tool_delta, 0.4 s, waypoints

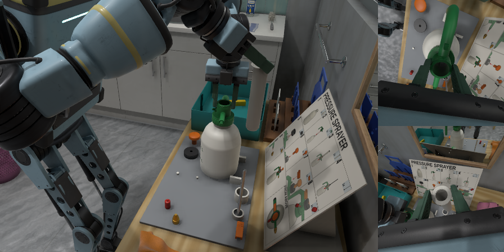R 144 206 548, 76 62 18, 23 -1 -97, 40. L 106 399 729, 0 100 0, 98 0 -19, 41. Base. Camera 651, 1 55 84, 100 -1 0

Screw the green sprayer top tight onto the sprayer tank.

R500500500500500500487 L500500505500500571487 B500500500
